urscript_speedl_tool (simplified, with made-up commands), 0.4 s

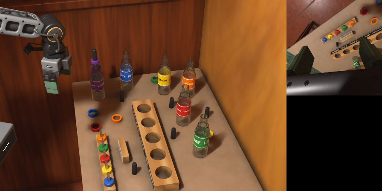R -274 812 1084, 0 100 0, 22 0 98, 94. Base. Camera 1178, 0 63 78, 100 0 0

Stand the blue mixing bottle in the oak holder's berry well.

speedl(in_tool([0.001, 0.001, -0.001, 0.00, 0.00, 0.00]), a=5)
rq_move(0)
set_base([0.059, 0.003, 0.283])
